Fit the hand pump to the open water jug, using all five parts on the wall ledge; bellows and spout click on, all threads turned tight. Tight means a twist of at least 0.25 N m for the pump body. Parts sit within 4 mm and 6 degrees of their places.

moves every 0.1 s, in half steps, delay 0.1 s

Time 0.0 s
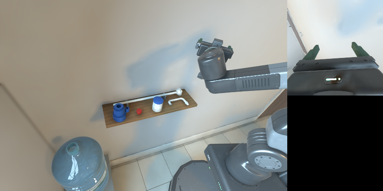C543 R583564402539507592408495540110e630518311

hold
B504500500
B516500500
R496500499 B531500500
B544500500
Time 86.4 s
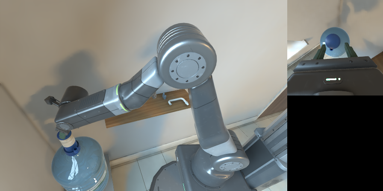C543 R428641335459591510520498598052e526535312

R563488540506536502500
R563490540506536500500
R566490539508536500500
R566490539508536500500
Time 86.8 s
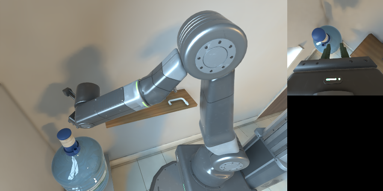C543 R443637345464590526548494588030e537529312

R566490539506536500500
R565492540506536500500
R568492539506536500500
R566492539508536502500
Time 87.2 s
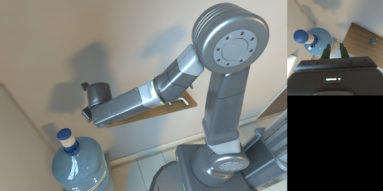C543 R457635353473588539570490571030e543526313

R566494537508536502500
R568496537506536500500
R568496537506536500500
R566496537508536500500
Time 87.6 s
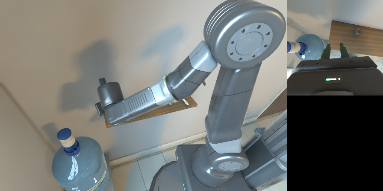C543 R472634362485585550587488548030e548524314

R566496537508536500500
R566498537506536500500
R569498535506536500500
R567498535506536500500
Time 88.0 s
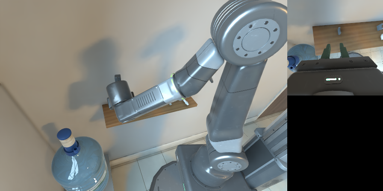C543 R487634370499582557597486522030e551523316

R567500535506536500500
R567502535508536500500
R567502535508536500500
R567502533506536502500
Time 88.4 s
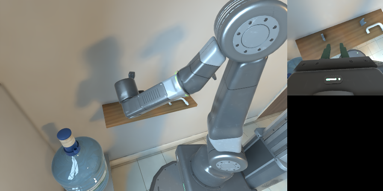C543 R500634378513580559599486497030e552523318

R567504533506536502500
R567504533506536500500
R567504533506536500500
R568504531508536500500
